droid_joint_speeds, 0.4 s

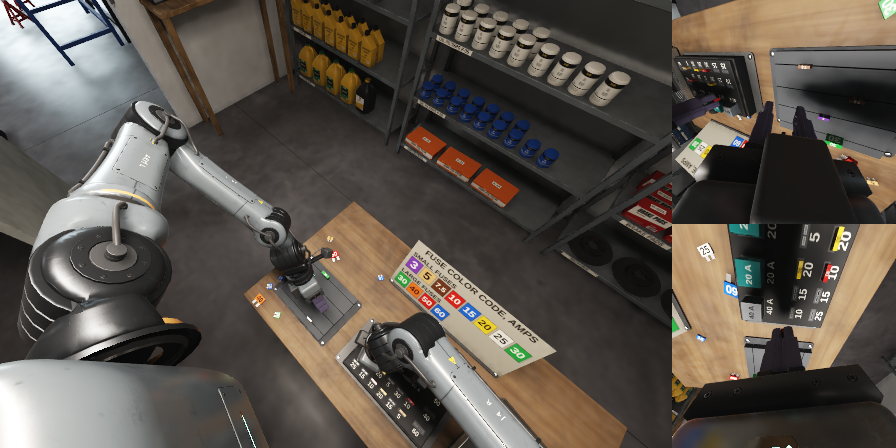R joints 63 6 -104 94 -65 -26 55, 303 69 104, -3 15 -99, -88 -47 -5, 4. L joints 45 74 -101 120 -23 -12 -69, 259 232 98, 10 -48 -87, 7 88 -47, 31. Torso joints 737. Base. Camera 196 55 892, 26 40 -88, 84 -55 0

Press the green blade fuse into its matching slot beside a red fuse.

[-0.02, -0.25, -0.20, -0.26, -0.16, -0.03, 0.81, 1.00, -0.16, 0.03, 0.02, 0.14, -0.11, -0.45, 1.69, 0.67, 0.002, 0.000, 0.000, 0.000]
